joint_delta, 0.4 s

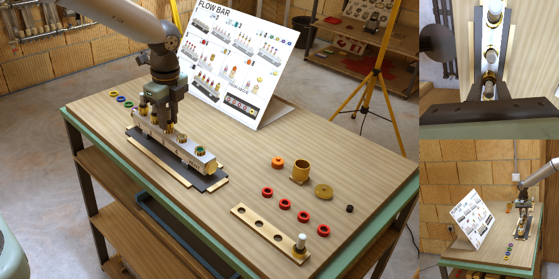R joints -17 29 -20 99 12 54 73, 559 15 123, 0 0 -100, 99 17 0, 27. Torso joints 541. Base. Camera 84 -653 668, 55 59 -59, 74 -67 2

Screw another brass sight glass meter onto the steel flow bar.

R411523379502579512976474 B500500500
